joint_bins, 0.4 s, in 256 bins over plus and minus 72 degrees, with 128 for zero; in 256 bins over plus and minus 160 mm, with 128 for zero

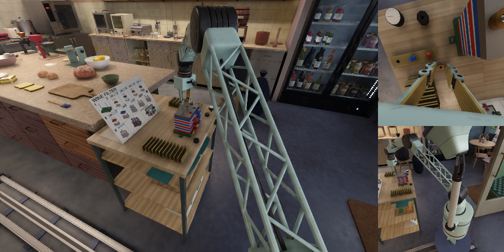R joints 4 53 65 0 62 -35, 1009 -65 883, 0 0 -100, -51 86 0, 33. Torso joints 21. Base. Head -16 37. Camera 64 185 1465, 77 -23 -60, -28 -96 0

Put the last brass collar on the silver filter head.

128 128 129 128 127 128 48 128 128 128 128 128 128
